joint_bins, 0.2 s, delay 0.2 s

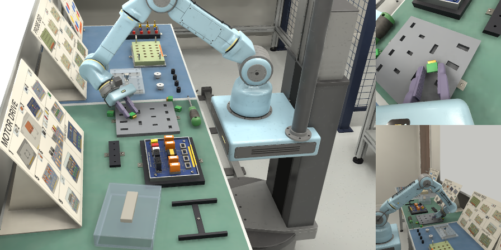R joints 9 49 11 95 5 93 4, 511 103 25, -52 63 -57, 77 63 0, 26. Torso joints 420. Base. Camera 562 1447 852, -16 -83 -54, -99 16 4

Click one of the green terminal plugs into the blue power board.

128 128 128 128 128 128 128 0 128 128 128 128
